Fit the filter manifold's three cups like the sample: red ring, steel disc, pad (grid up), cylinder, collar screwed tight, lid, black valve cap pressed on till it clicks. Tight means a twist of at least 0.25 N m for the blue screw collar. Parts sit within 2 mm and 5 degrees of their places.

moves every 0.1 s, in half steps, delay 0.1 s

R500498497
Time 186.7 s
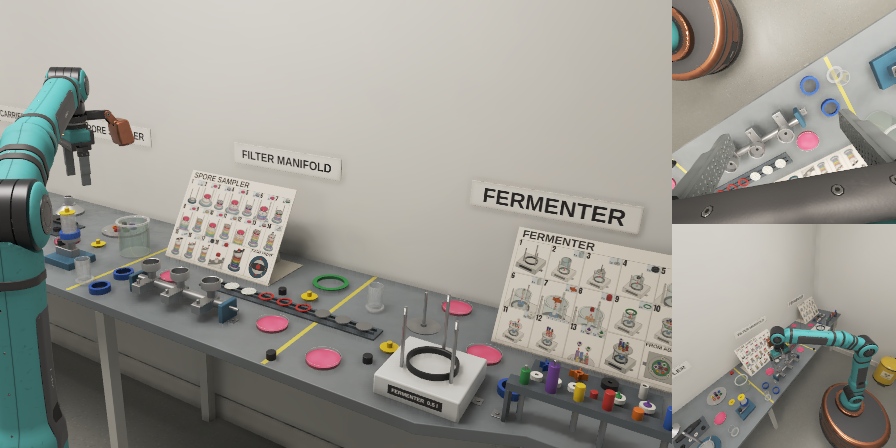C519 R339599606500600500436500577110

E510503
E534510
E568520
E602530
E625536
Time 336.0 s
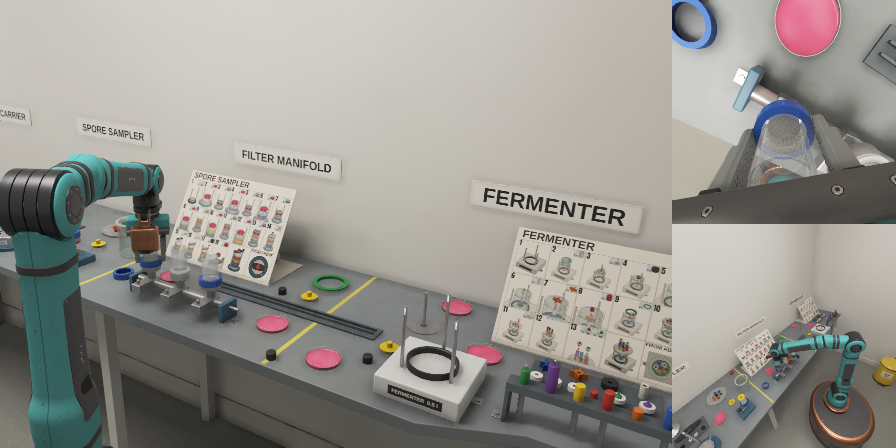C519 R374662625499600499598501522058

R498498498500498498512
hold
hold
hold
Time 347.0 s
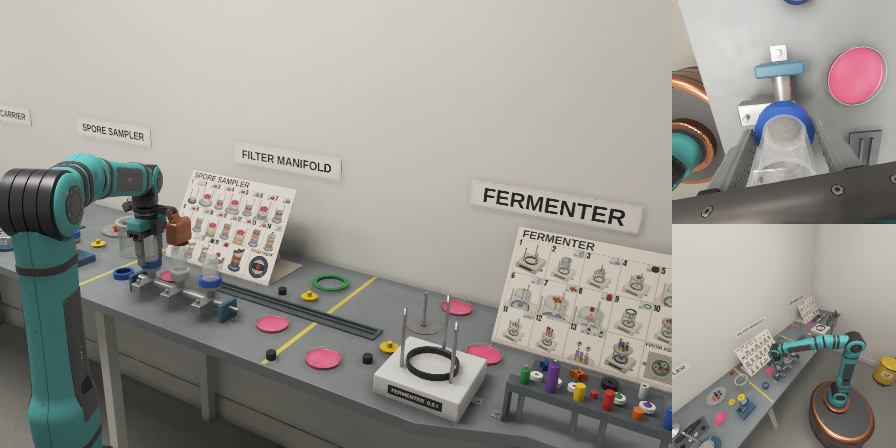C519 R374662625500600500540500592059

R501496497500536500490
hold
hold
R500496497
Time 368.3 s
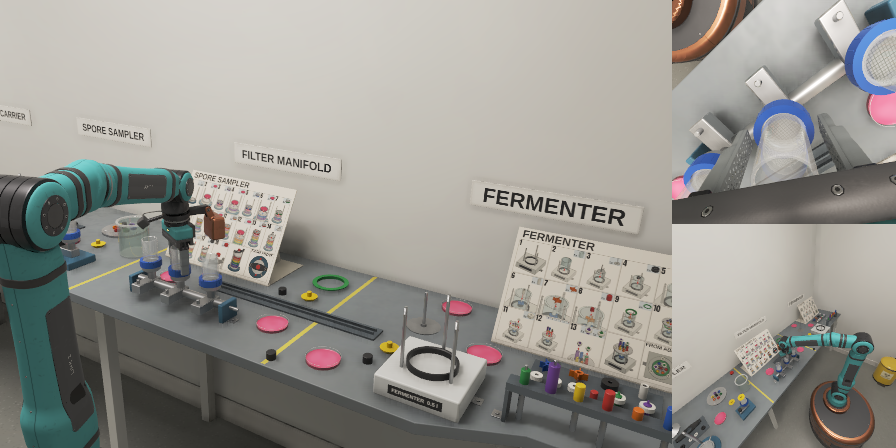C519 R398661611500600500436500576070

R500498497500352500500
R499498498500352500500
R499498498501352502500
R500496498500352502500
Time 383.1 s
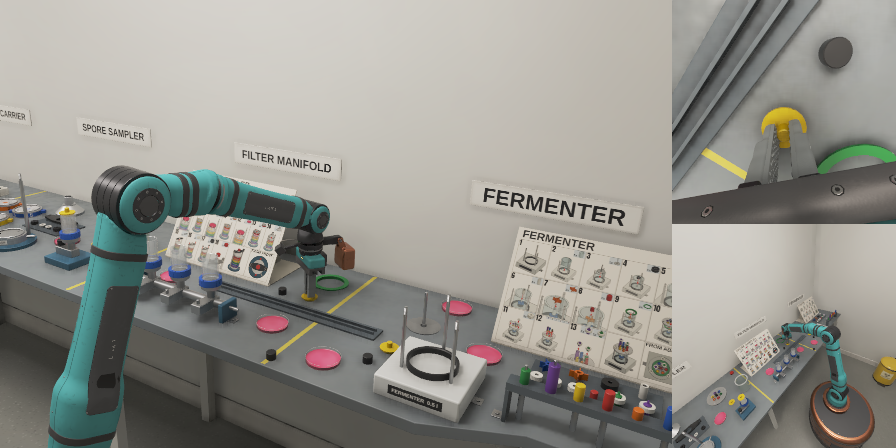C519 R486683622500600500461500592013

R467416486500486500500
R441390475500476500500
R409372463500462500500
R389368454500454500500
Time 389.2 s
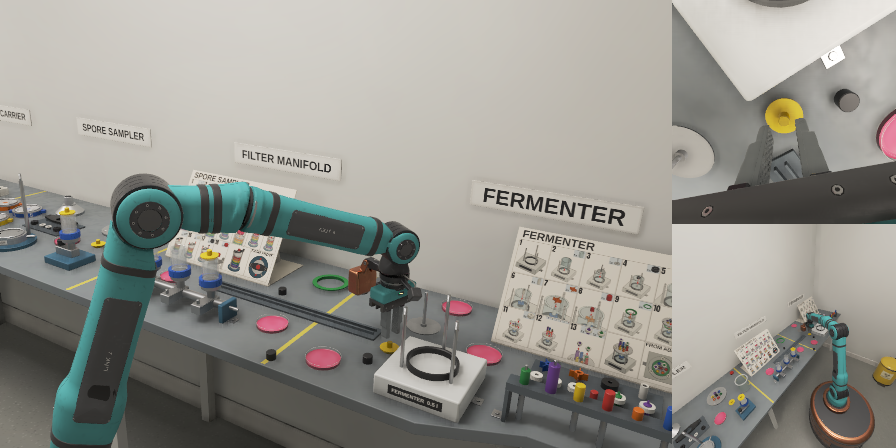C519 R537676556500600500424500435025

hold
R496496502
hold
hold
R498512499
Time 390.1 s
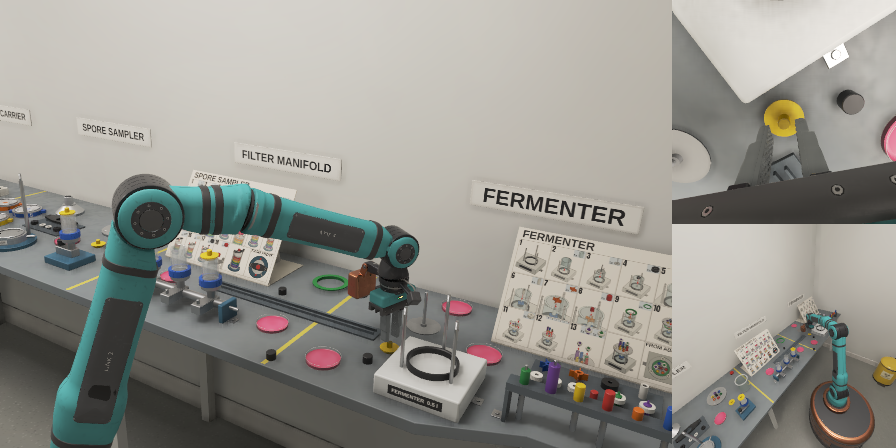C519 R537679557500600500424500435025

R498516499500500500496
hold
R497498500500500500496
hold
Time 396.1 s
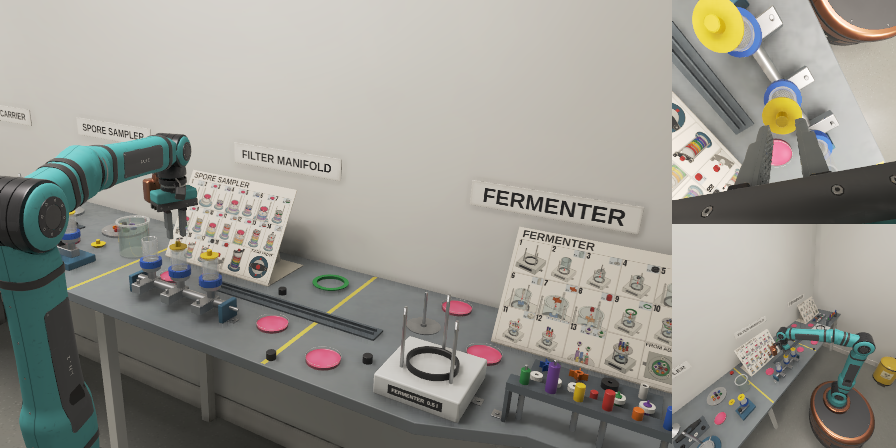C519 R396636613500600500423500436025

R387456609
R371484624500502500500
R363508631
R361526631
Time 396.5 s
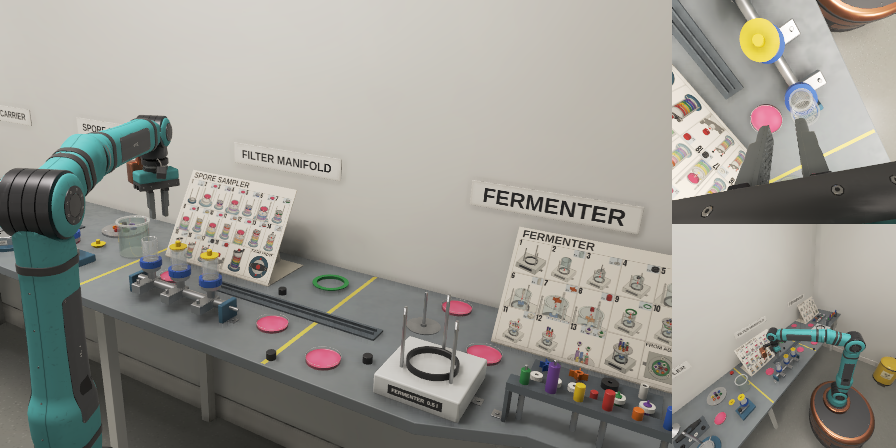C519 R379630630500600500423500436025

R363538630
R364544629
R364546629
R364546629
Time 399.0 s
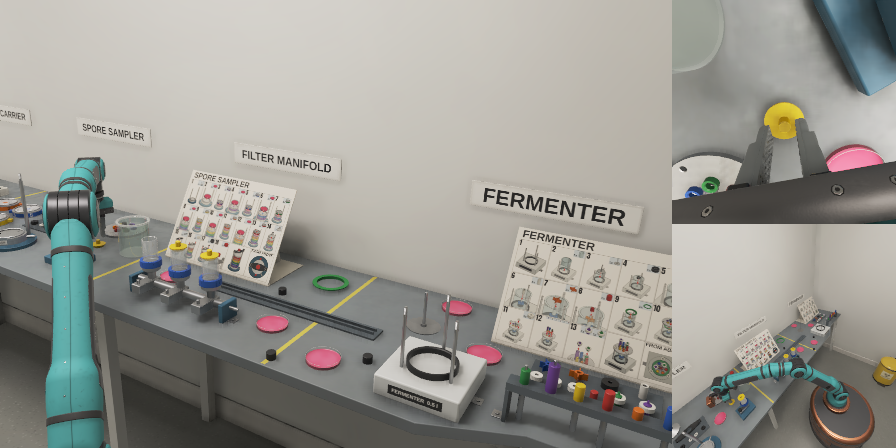C519 R302679712500600500422500438025

R500516497500500500496
hold
R500498497500500500496
hold
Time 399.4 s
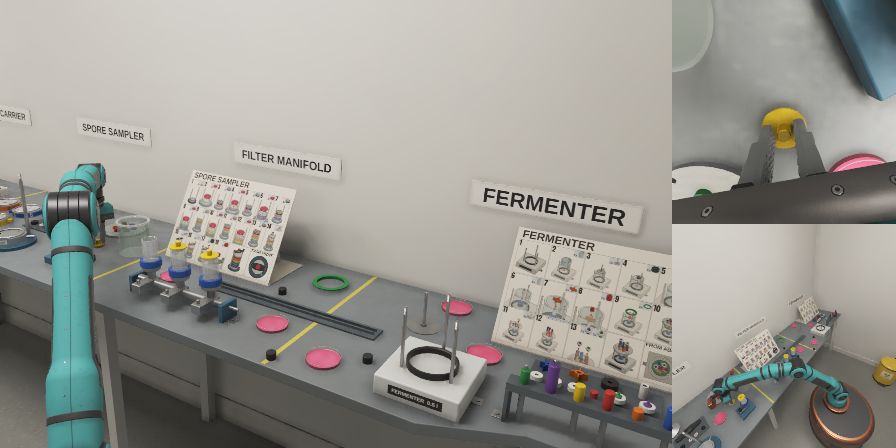C519 R302684712500600500422500438021

R498496499500500500496
hold
R500496497500500500496
hold
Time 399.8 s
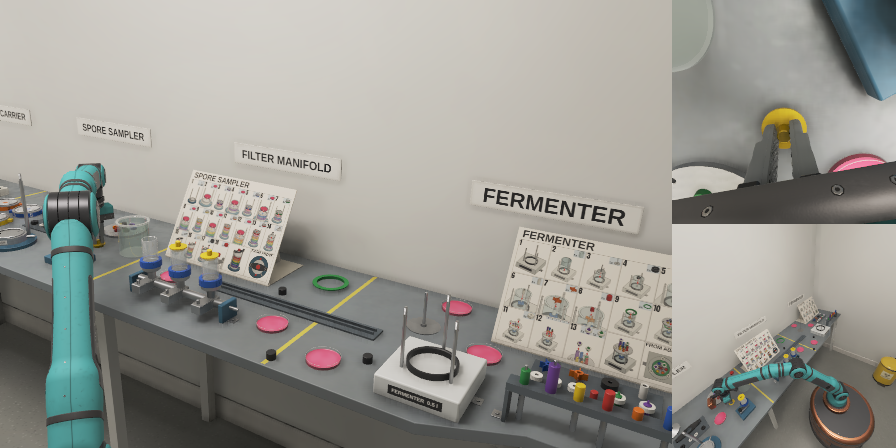C519 R302684712500600500422500438013

R500492497
R501476496
R505452491
R518418468
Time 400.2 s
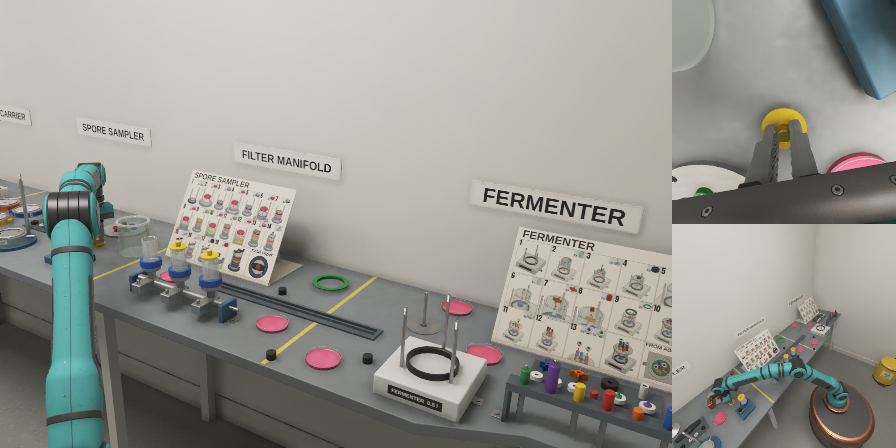C519 R302682712500600499422500438013

R533392442
R550378412
R562378393
R572386381500498500500
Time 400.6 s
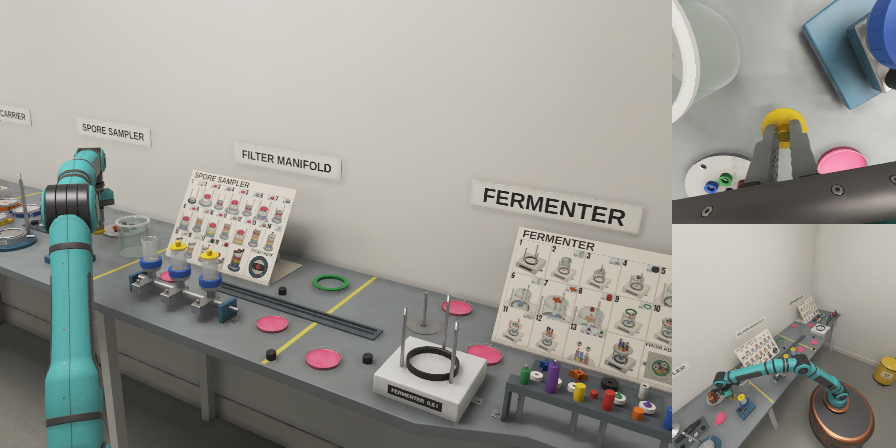C519 R307667703500600500422500438013

R578394373
R586404371
R591414368
R602424369500498500500
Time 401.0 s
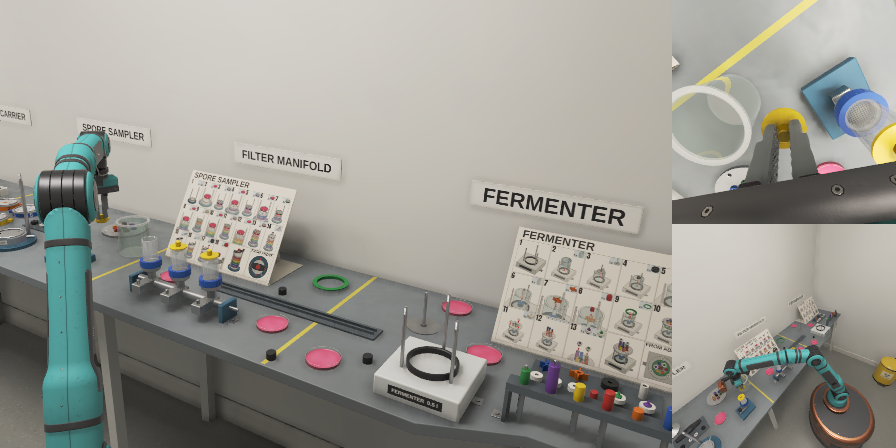C519 R320650684500600500422500437013

R606432370
R612436369500496500500
R616440373
R619442373498496499500
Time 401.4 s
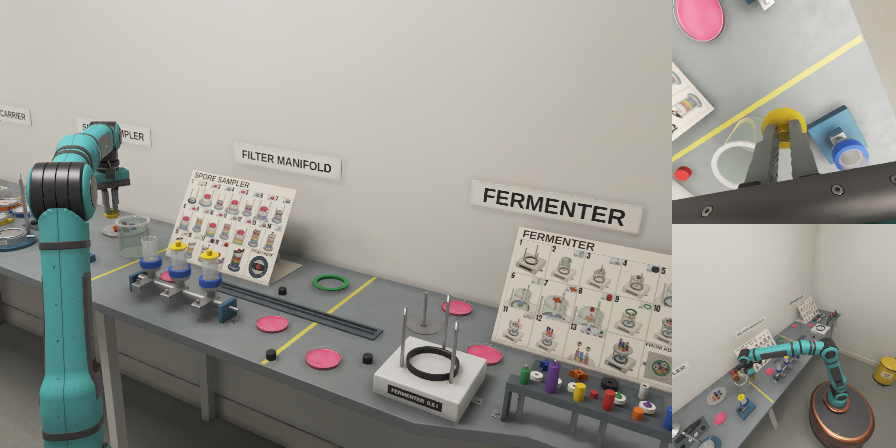C519 R337640663499600500423500436013

R620446373
R623454374
R622468376501498498500
R619496381501496498500
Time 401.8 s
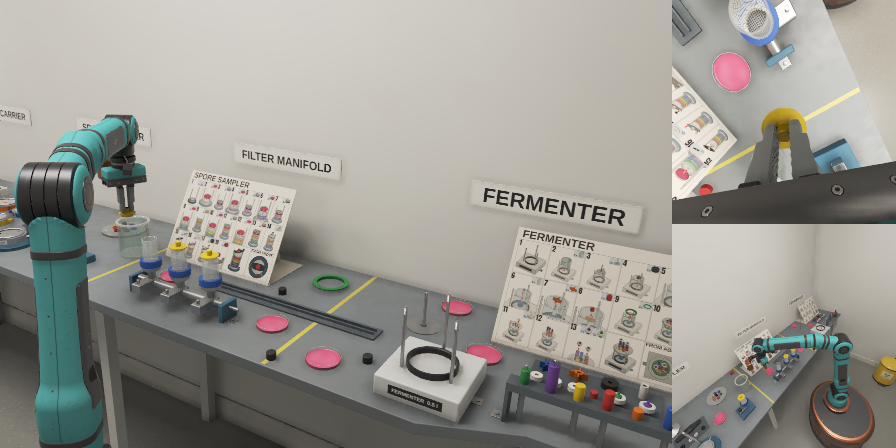C519 R356632643499600500424499435013

R608522390
R582544415
R555552444
R527540473499500499500
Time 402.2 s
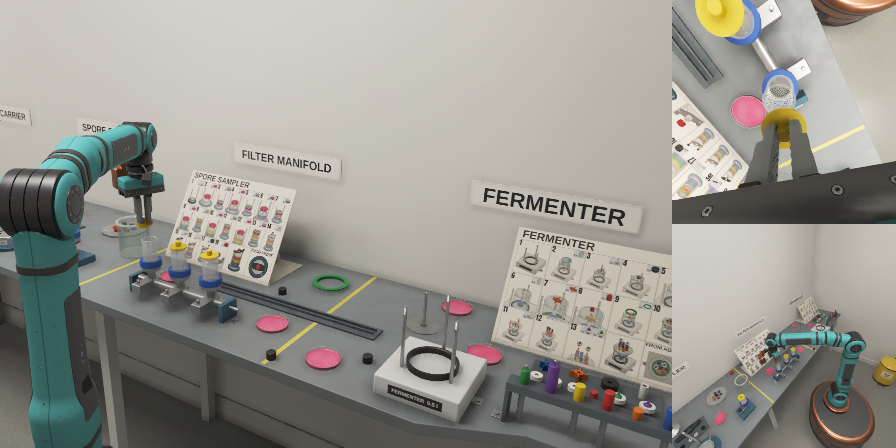C519 R372635627499600501425500434013

R511522488
hold
hold
hold
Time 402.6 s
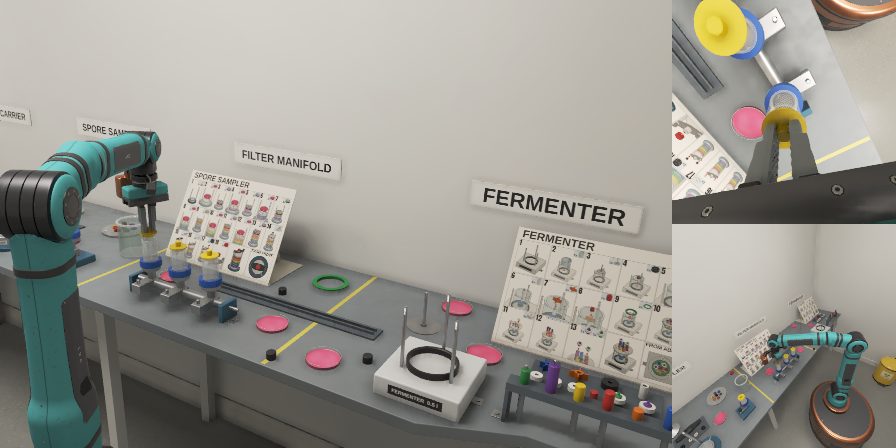C519 R374640625500600500425500434013

hold
R500506497
R500514497
R500522497
R500522497
R500516497
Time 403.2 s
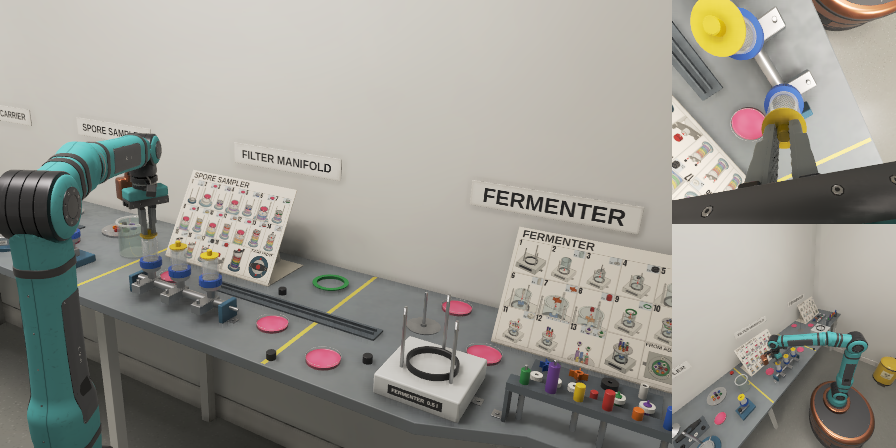C519 R374642625500600500425500434013

R500508497500500500512
hold
R500498497
hold
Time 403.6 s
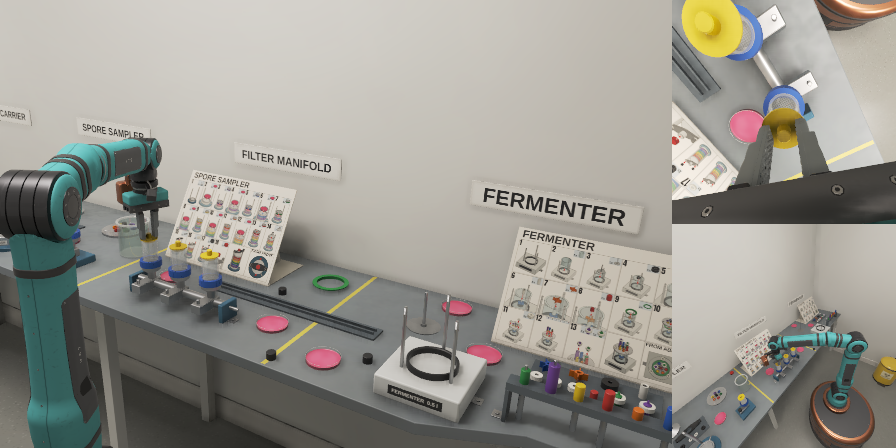C519 R374644625500600500425500434025

R500492497
R500476497
R504454493
R520432478499498499500
R544422456496498496500
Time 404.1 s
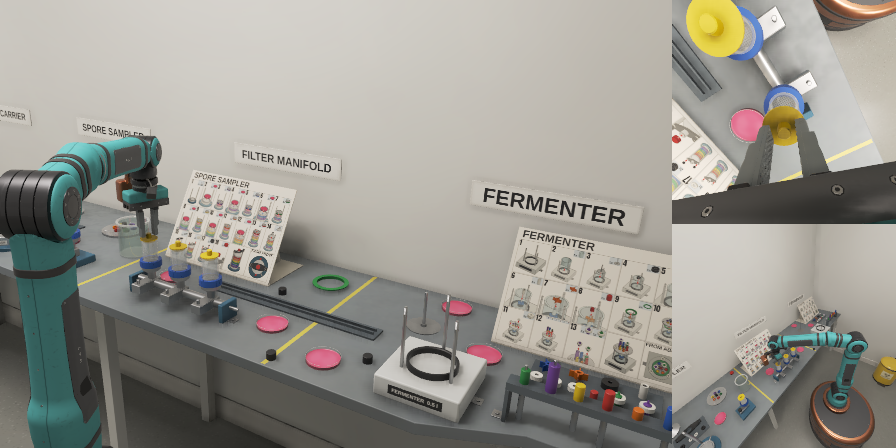C519 R374641625500600500425500434025

R577430424493496493500
R602450399491494492515
R620480380491492489500
R627506375493492490500
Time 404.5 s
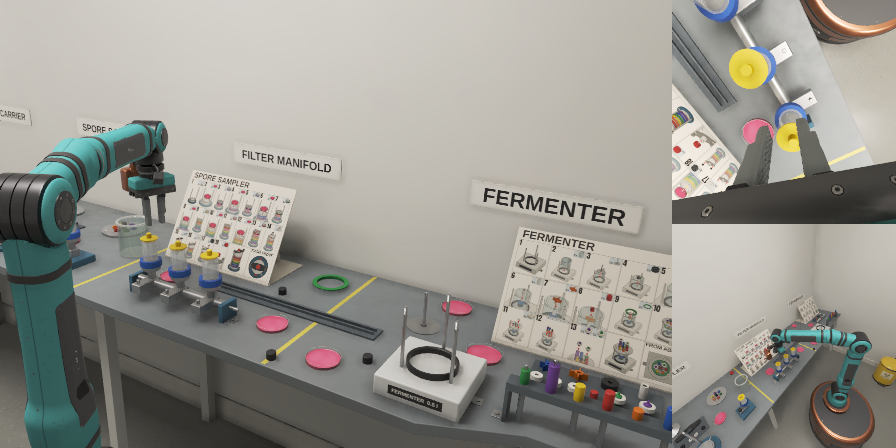C519 R384631616502600497426500432037

R630524375493492490500
R630534375493492493500
R631540376493492493500
R632544378493492493500
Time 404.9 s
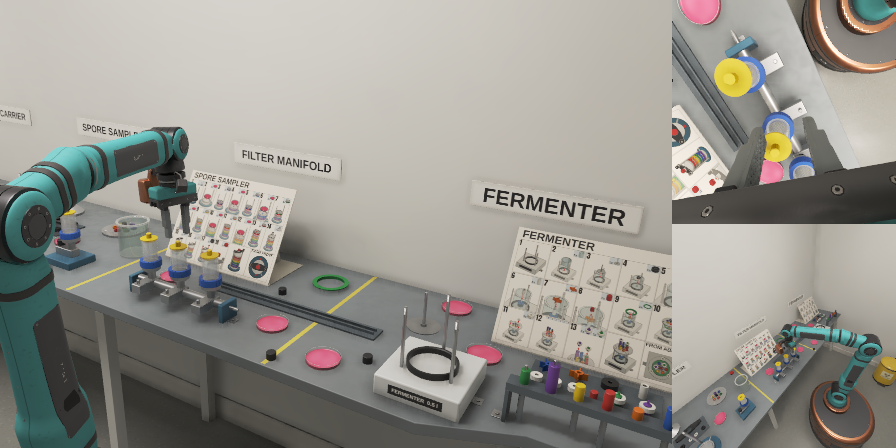C519 R404633597507600493430500429040

R632548381492492491500
R634550382492492491500
R632556386493492490500
R633560388493492490500
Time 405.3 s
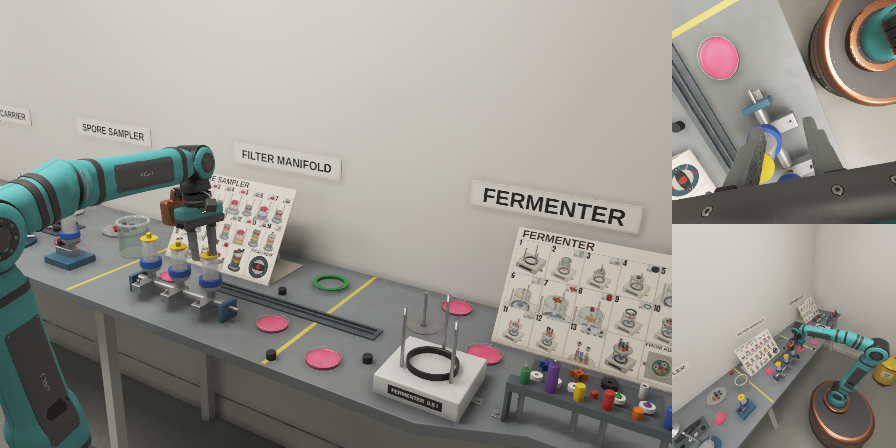C519 R425640578510599490433499426040

R634562389494492490500
R634564389491492489500
R629570393492494491500
R623580398492496491500
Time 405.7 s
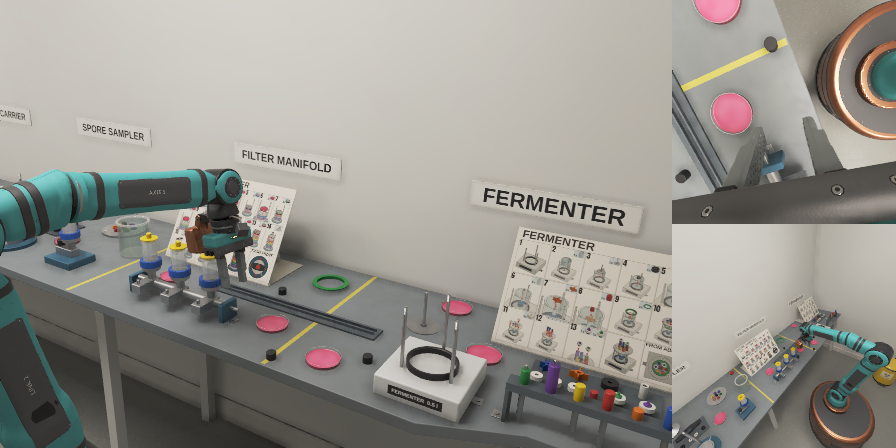C519 R446650560515598487436500423040

R603602414494496492500
R580618433
R549614458496498495500
R525592477
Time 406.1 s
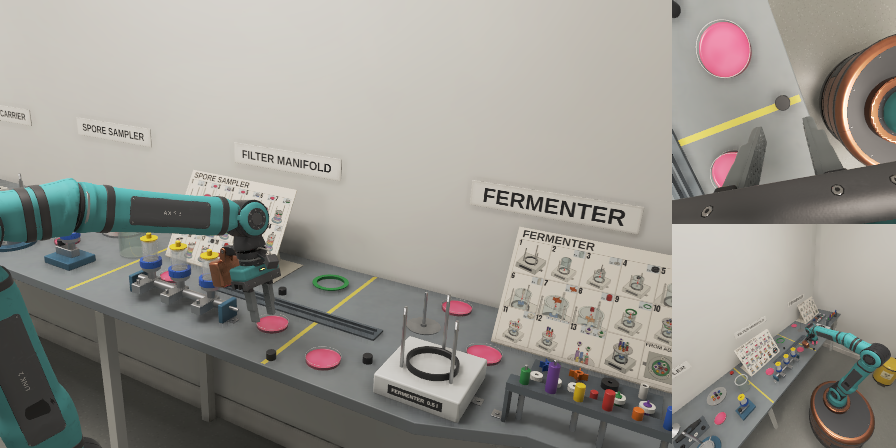C519 R464665546518597485438499422040

R510558490
hold
hold
hold
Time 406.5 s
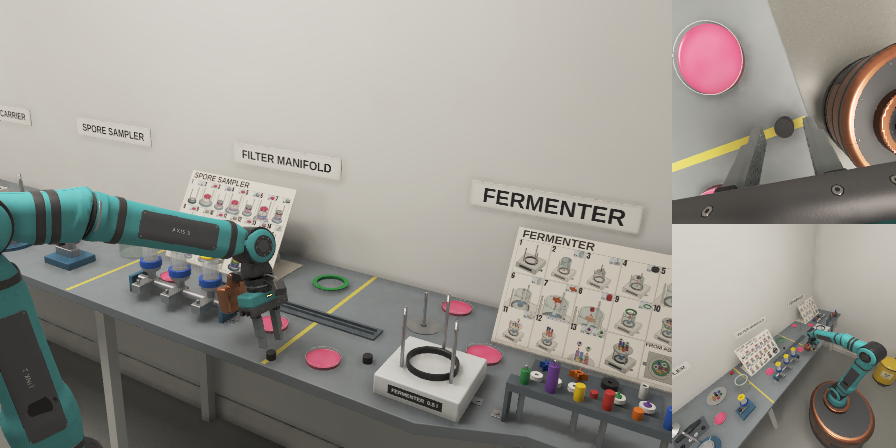C519 R467676543520597484438499422040

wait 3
R497498500
hold
hold
R497514502
R497528505
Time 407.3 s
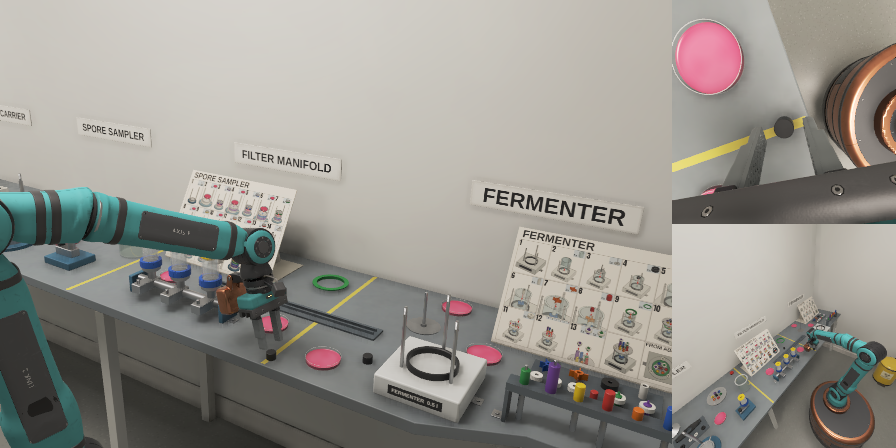C519 R467677543520597484438500422040

R495542507
R497544505
R496532501
hold
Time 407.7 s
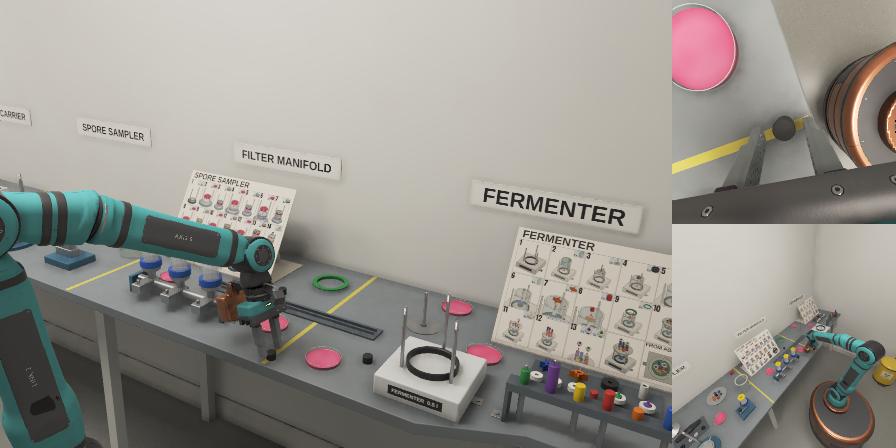C519 R467683544520597484438499422040

R499504498
R499498498502500499460
hold
hold
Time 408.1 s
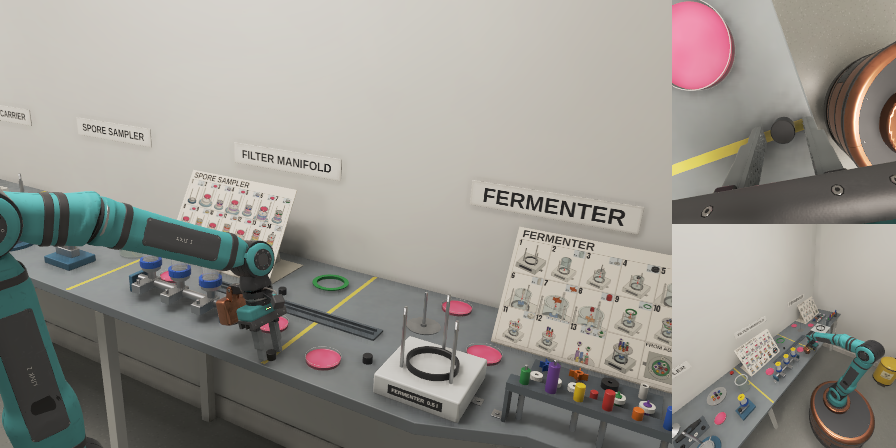C519 R467685544520597484438500422040

R500498500500500500500
hold
hold
R499498498
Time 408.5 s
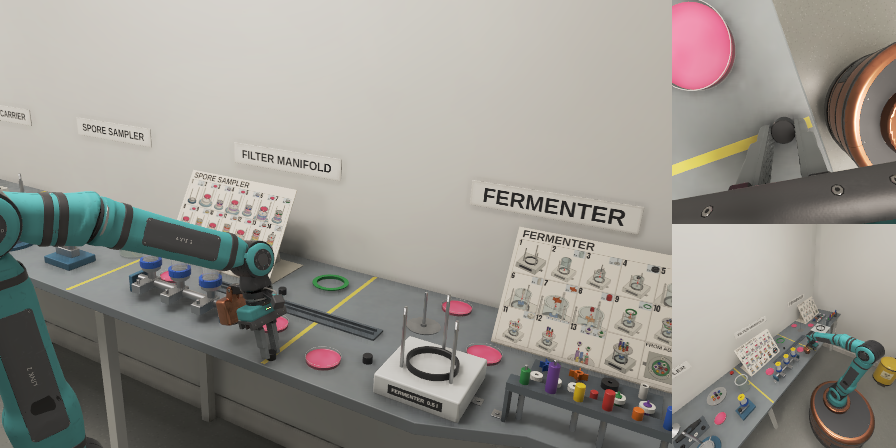C519 R467685544520597484438500422023

hold
R499494498
R496476501500496500500
R488452507500490500500
R463422524500466500500
R435400544500440500500
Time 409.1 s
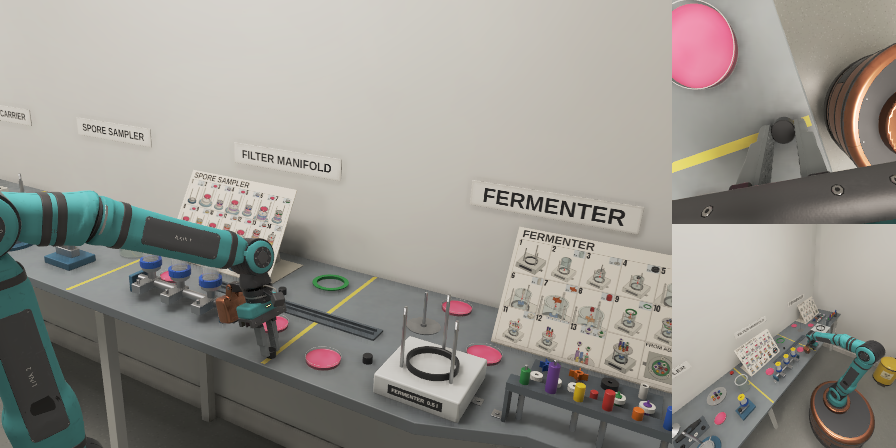C519 R466682545520597484439500421023

R401396567500410500500
R378402585500388500500
R360420596500372500500
R353432603500366502500
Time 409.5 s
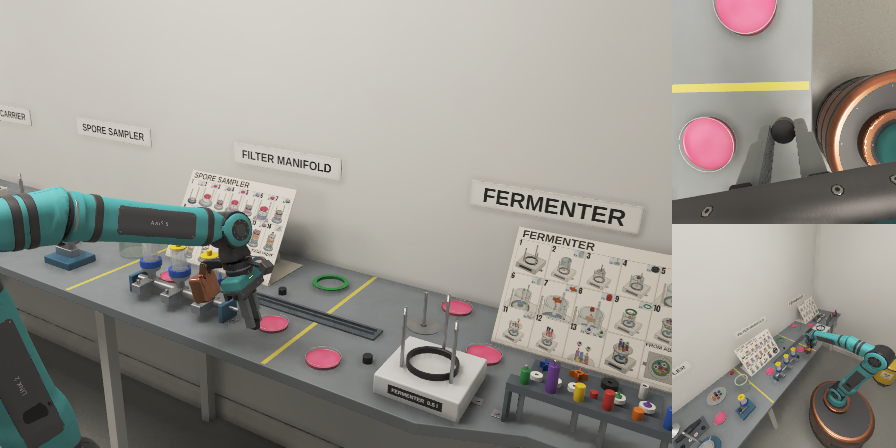C519 R456669552524597491467500405023

R349450611502364502500
R349468615502368502500
R364500615501386503500
R386528605502410501500
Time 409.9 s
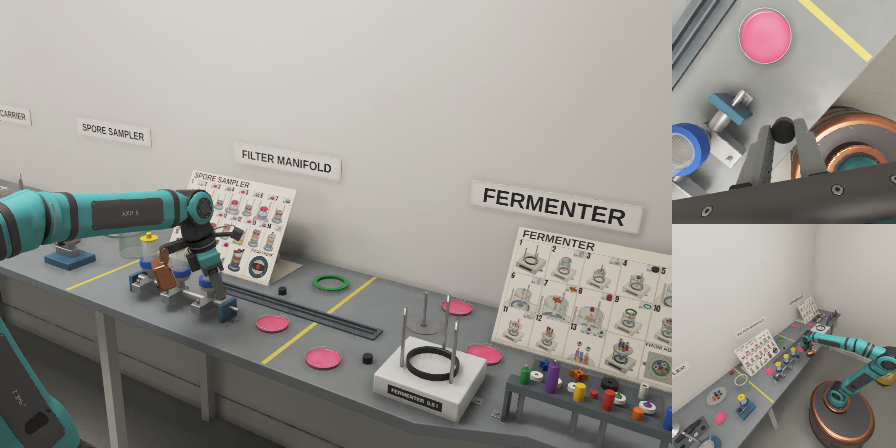C519 R431658570523597511546499411023

R423552582502442501500
R453560555501468501500
R478548530
hold
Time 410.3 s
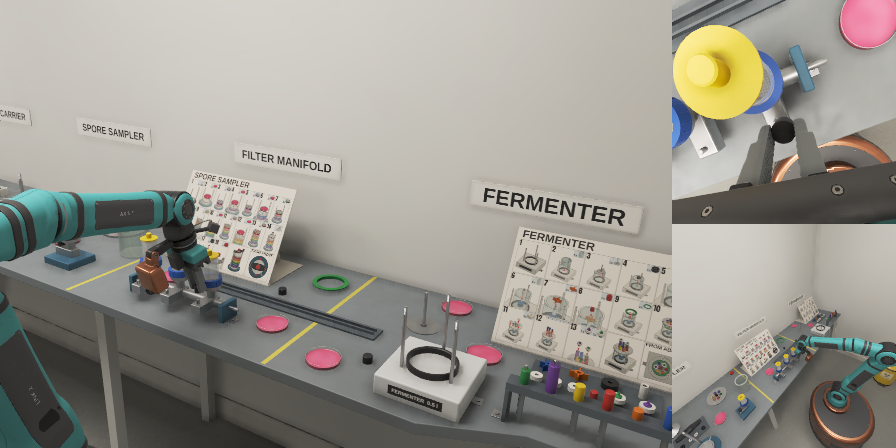C519 R416664585517597520577499437022

hold
hold
hold
R499508498
R499516496
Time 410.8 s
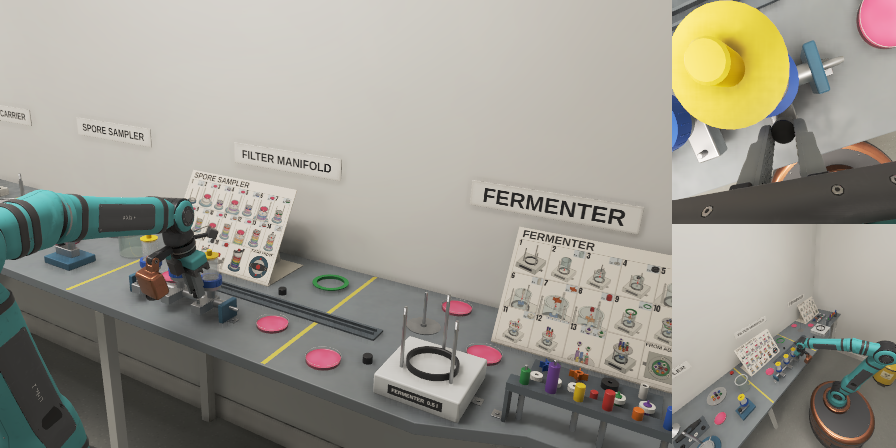C519 R415667587516597520579500438022

R499522496
R499522498
R499522498
R499522498
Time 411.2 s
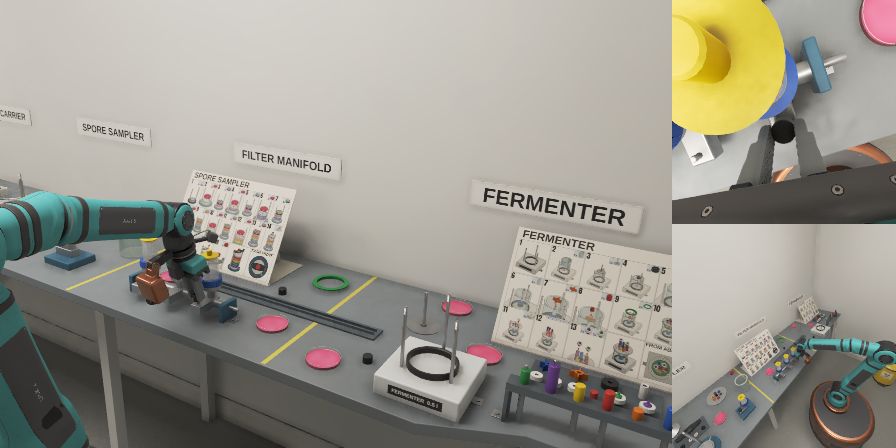C519 R415670586516597520579500438022

R499522498
R499524498
hold
R499524498
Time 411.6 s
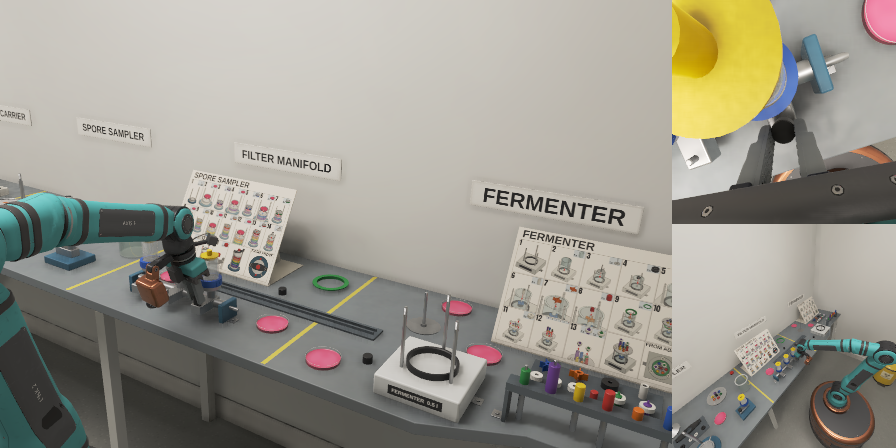C519 R415672586516596521579500438022

hold
hold
R499516498
R499508498
R499502498
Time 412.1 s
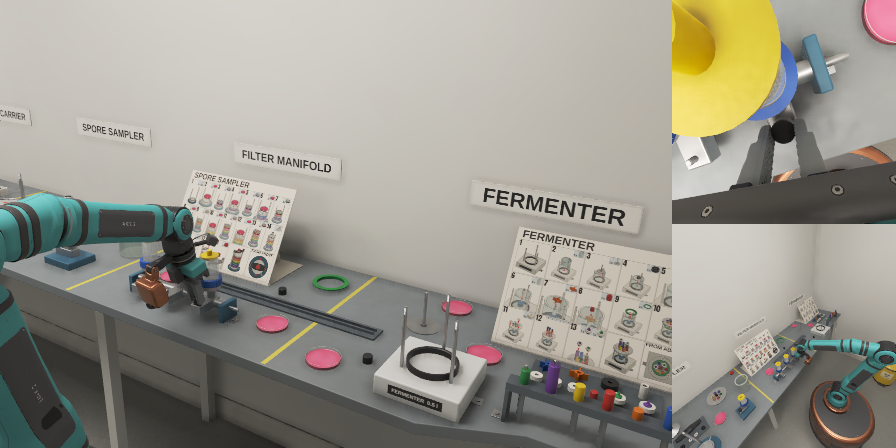C519 R415672586517596522579500438022

R499496498
R499494498
hold
hold
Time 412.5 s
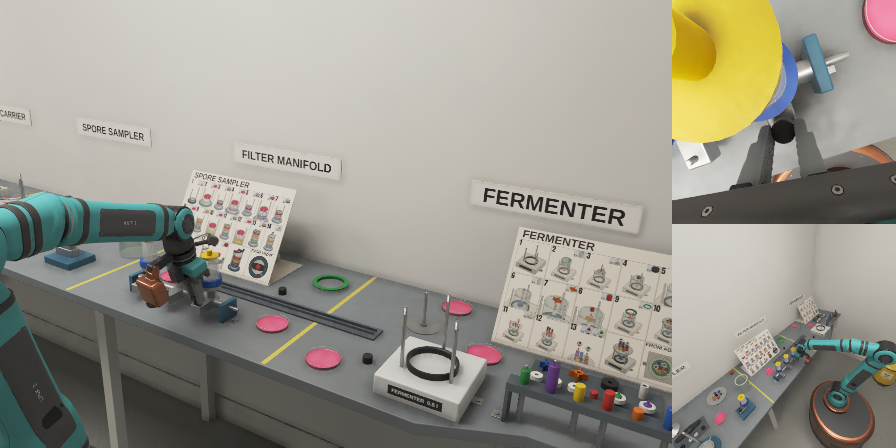C519 R415672586516597520579500438022

hold
R499494498500500500518
hold
hold
hold
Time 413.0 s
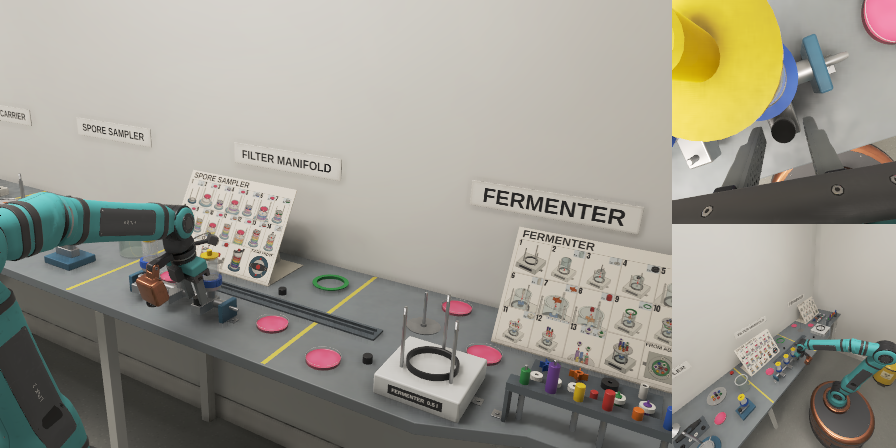C519 R415671586516597520579500438040

R499488498
R499468496
R508444481500504500500
R522424457500508500500
R551422435500516500500
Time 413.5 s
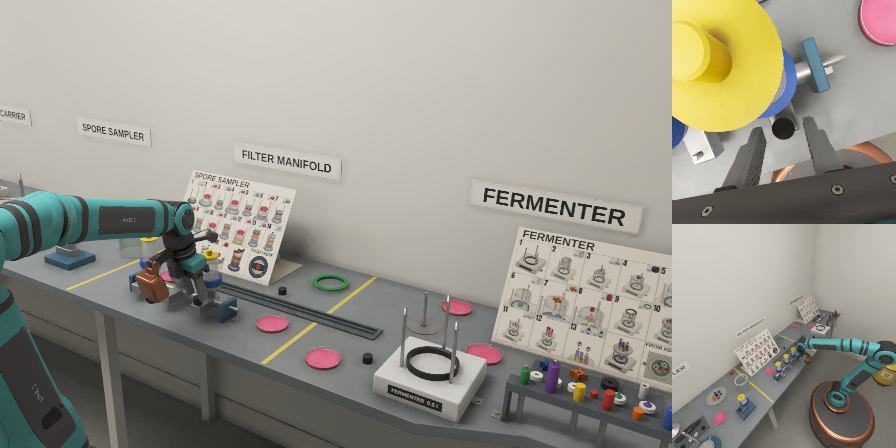C519 R415668586516597520578500438040

R588434421500524500500
R623456423499530498500
R651474429499534499500
R664490436499538499500
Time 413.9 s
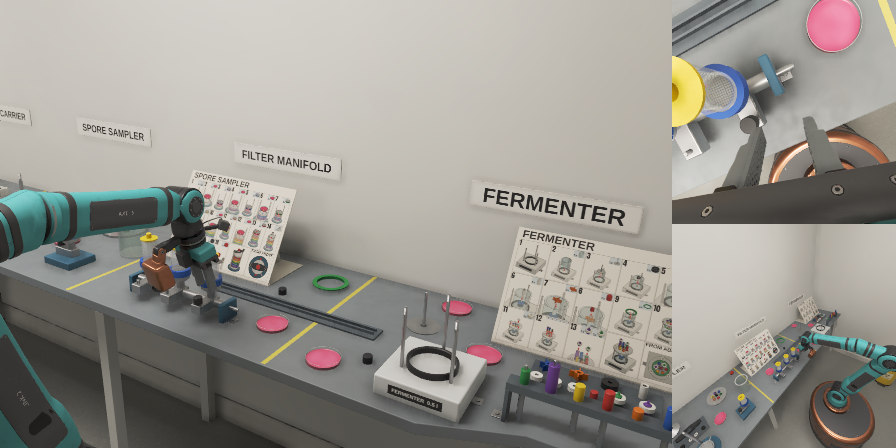C519 R427657575517597519571501430040

R669500440499540499500
R673508442498542499500
R672514442500544497500
R673516443499544497500
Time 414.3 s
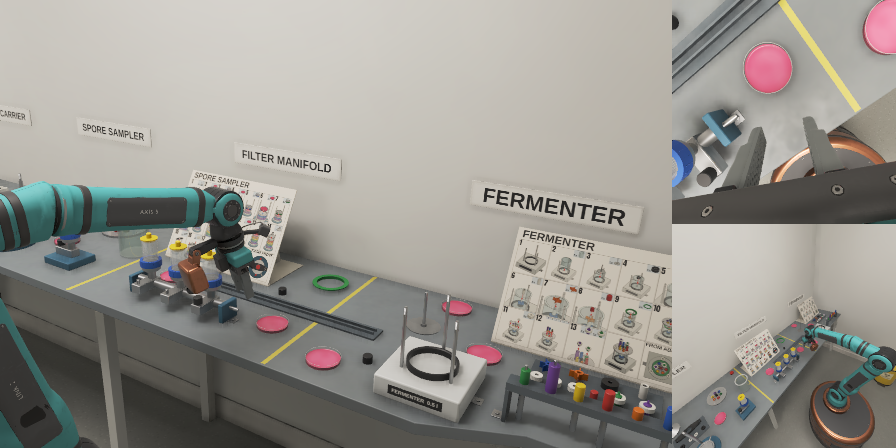C519 R453656566520597514556501417040

R673520444499544497500
R672518445499544497500
R671520444499542497500
R670524444499538497500
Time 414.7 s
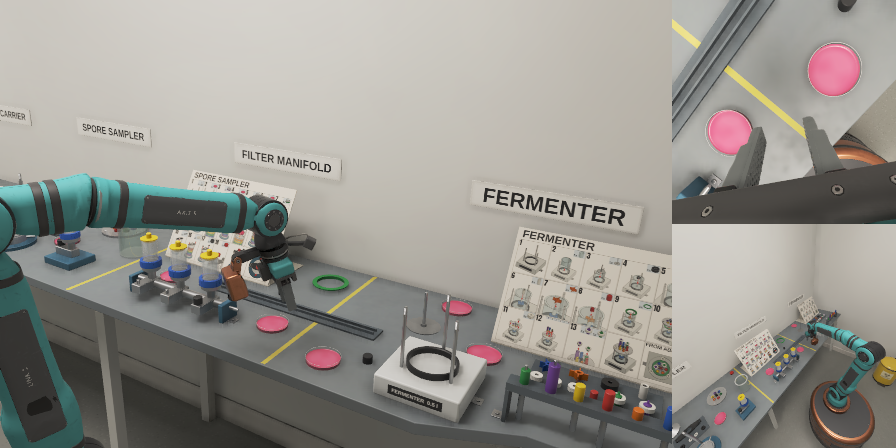C519 R476659558523597510537501407040

R670532445499534498500
R661548450498532500500
R648566455498528498500
R617576462498524498500
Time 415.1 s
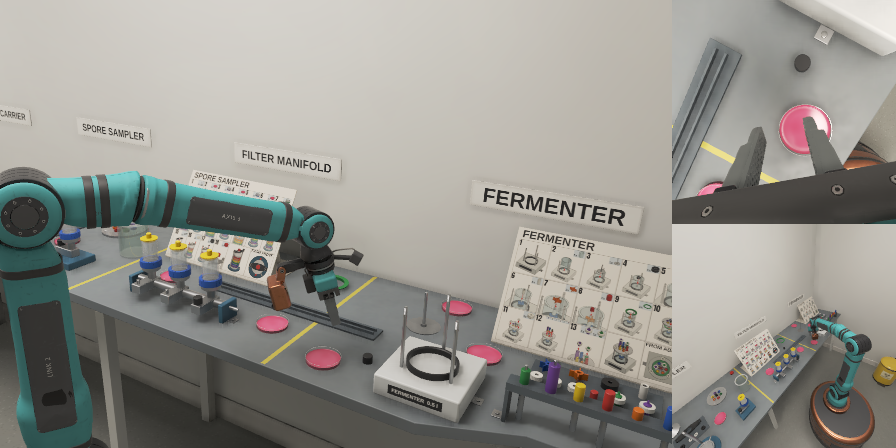C519 R506664549525597504516500401040

R580574473500516498500
R545558486
R518534493
R506514498
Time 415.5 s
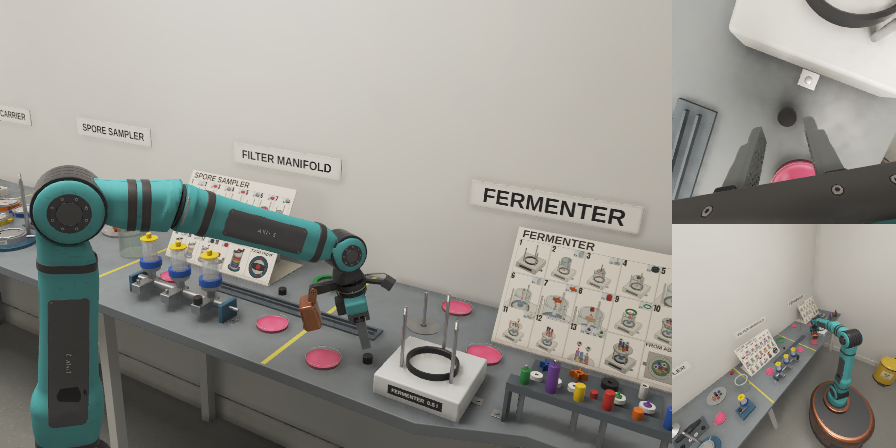C519 R522675544525597501505500400040

hold
hold
hold
hold
R498512500
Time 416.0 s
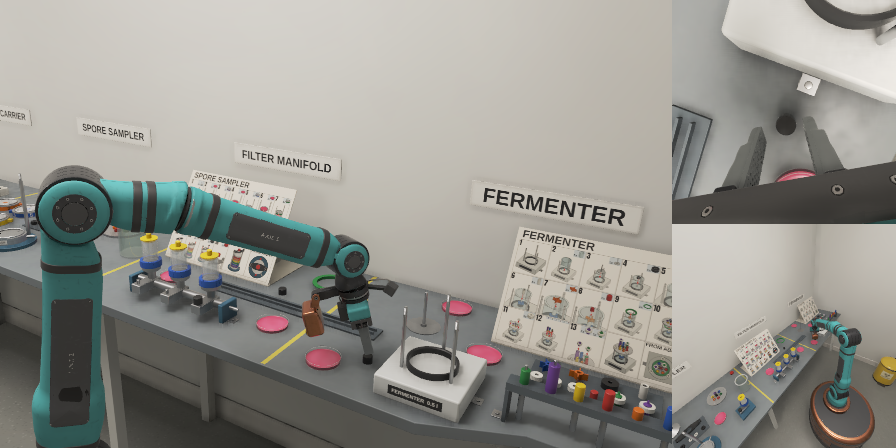C519 R523677543526597501504500400040

R498528498
R498542498
R498544498
R498530498
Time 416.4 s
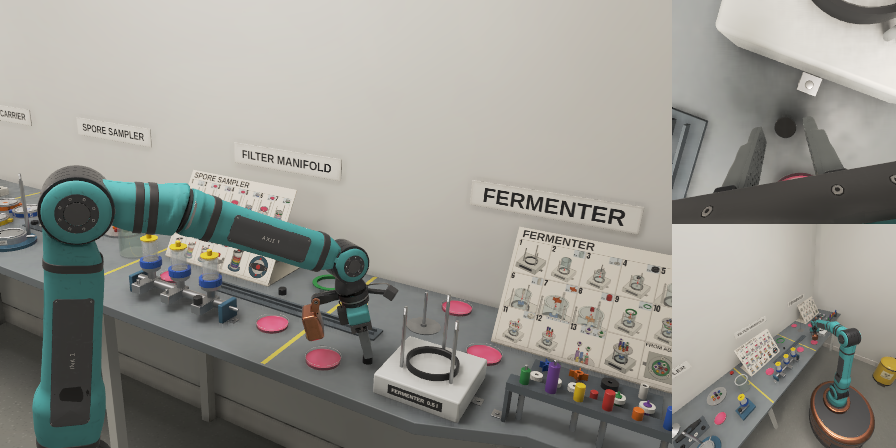C519 R523680543526597501504500400040

hold
hold
R498498500500500500460
R498498500
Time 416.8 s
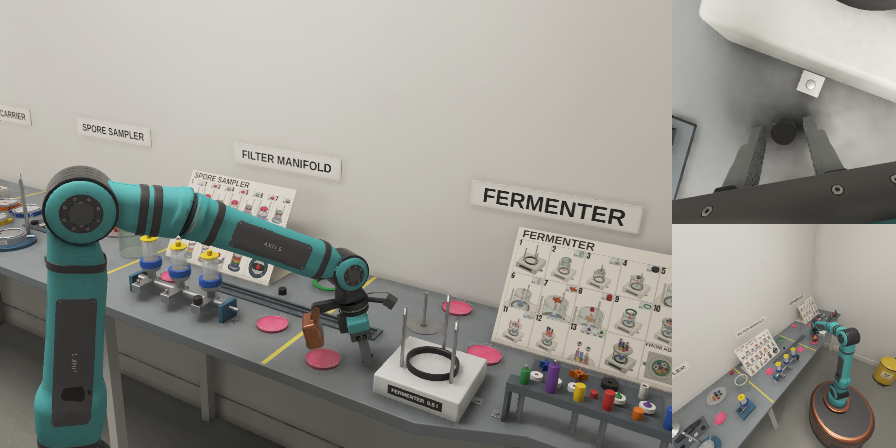C519 R523685543526597501504500400040

hold
hold
R496494500
R494476502
R484452505500498500500
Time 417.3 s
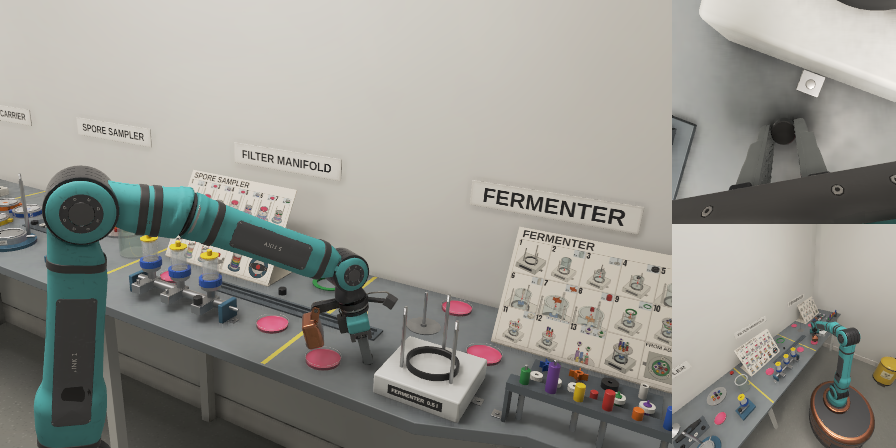C519 R523685543525597501504500400023

R453424516500494500500
R414408530500486500500
R375412543500480500500
R348426553500476500500
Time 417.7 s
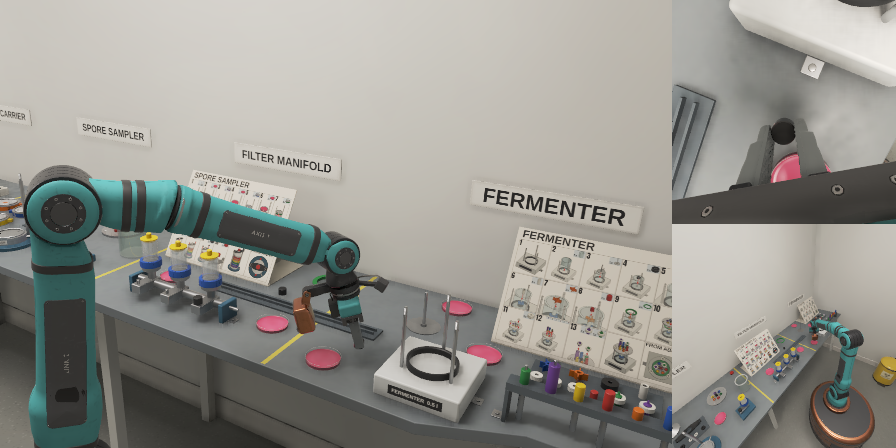C519 R516674546525597502508500400023

R333446557500474500500
R324462561500472500500
R321470560500470500500
R321474562502466502500
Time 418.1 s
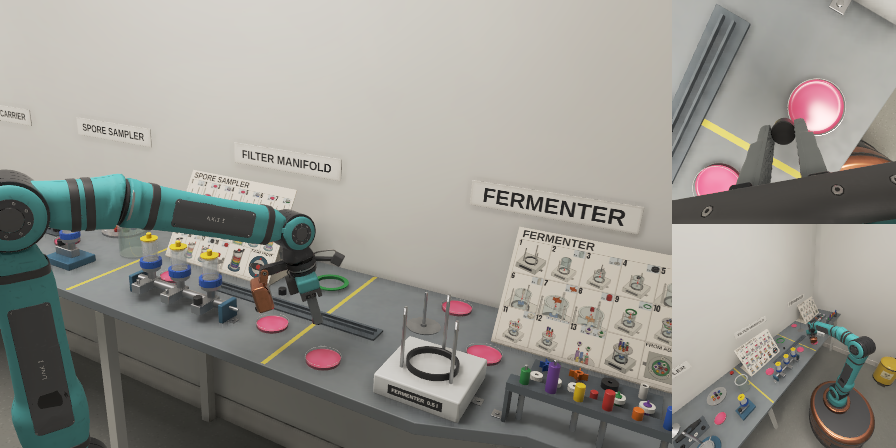C519 R490665555526596505522499403023

R321474562501464502500
R322474563501462502500
R322474564501460503500
R322474565501460503500
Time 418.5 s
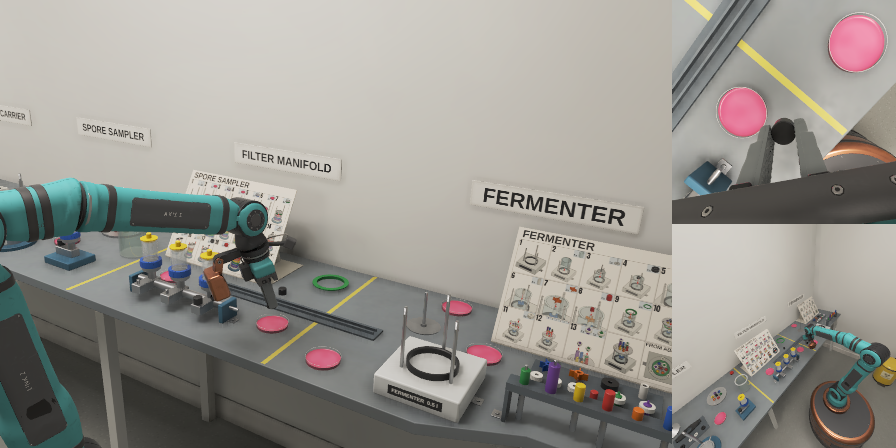C519 R465661564525596509538499407023

R321474568501458503500
R321476568501456503500
R323478574502454501500
R324480576500452503500
